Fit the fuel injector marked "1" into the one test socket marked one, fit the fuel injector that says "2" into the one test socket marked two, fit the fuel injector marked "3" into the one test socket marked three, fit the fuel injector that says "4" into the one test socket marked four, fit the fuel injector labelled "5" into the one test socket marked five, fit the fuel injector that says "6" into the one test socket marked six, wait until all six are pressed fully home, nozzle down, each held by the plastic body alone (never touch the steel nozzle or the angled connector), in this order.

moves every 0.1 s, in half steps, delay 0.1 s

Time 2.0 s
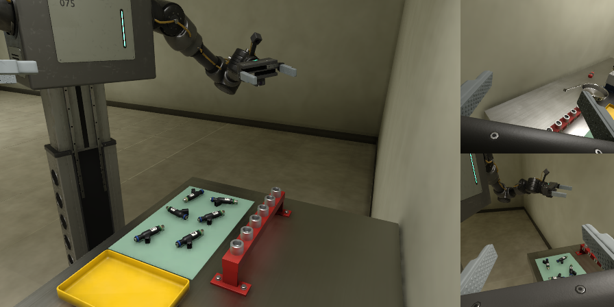C521 R412519392566507575574477437110e309532370 L532527465539507408408514462110e500547588

hold
B500500506
B500500521
L501500502 B500500540
R504500502 B500500553
L503500505 B500500557
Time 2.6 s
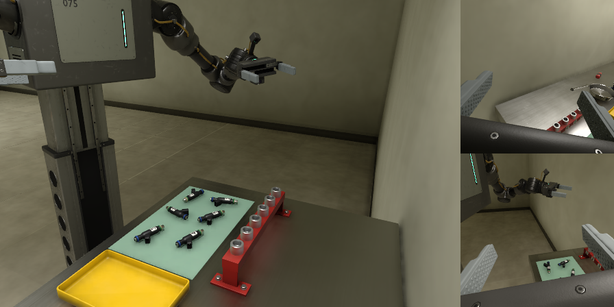C521 R420519394560507580579477443110e316532365 L534527476546507412412514455110e495547594

B500500550
B500500535
B500500516
R495500496 L497500495
hold
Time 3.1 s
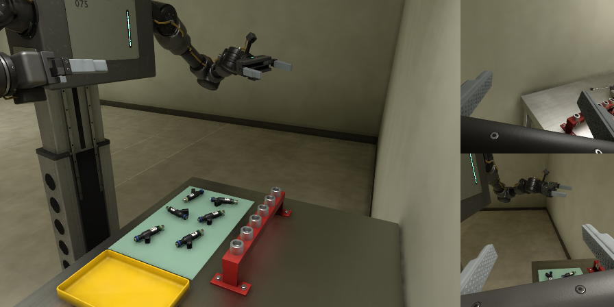C521 R434519400549507587586477454110e338532356 L536527496557507418418514444110e479546610

hold
hold
hold
L496502493503504498497
L490506485508508494493
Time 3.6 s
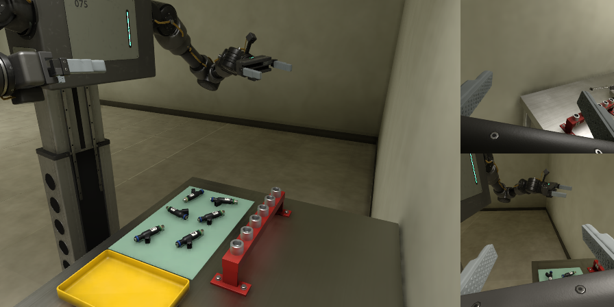C521 R434519399549507587586477454110e337532356 L536527495557507418418514444110e479547609

L486512476516516492500
L484518470521520488497
L482522466526524485500
L478526464528526484497
L475528464529526485500
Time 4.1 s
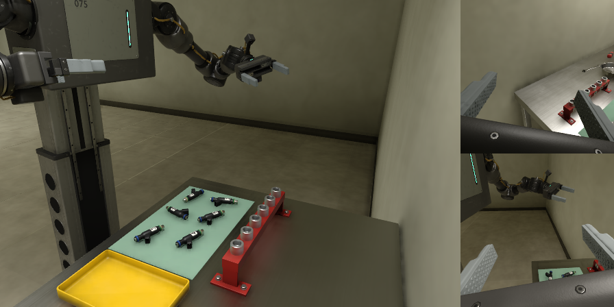C521 R434519399549507587586477454110e337532356 L532531488545516412413530461097e487542608

L475530464529526485496
L475530464529526485500
L477530465529526485497
L477530465528526484500
L477532465528528484497
